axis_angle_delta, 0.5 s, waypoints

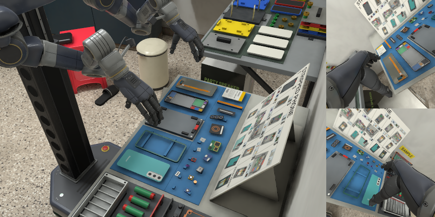R 475 -101 182, 1 0 -100, 100 0 1, 96, tips 15 -12 123, 21 106 124, 4 106 125, -13 107 122, -28 104 102. L 405 288 139, 1 0 -100, -100 0 -1, 96, tips 15 12 123, 21 -106 124, 4 -106 125, -13 -107 122, -28 -104 102. Base. Camera 919 -654 834, -41 61 -67, 85 52 -5

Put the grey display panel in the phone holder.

right position: 0.9 -0.3 -0.5; rotation: 0.31 0.95 -0.09 0.6; thumb: 0.0 0.0 0.0
left position: 0.8 -0.3 -0.3; rotation: 0.28 0.95 -0.11 0.6
base: 7.1 -1.2 4.5
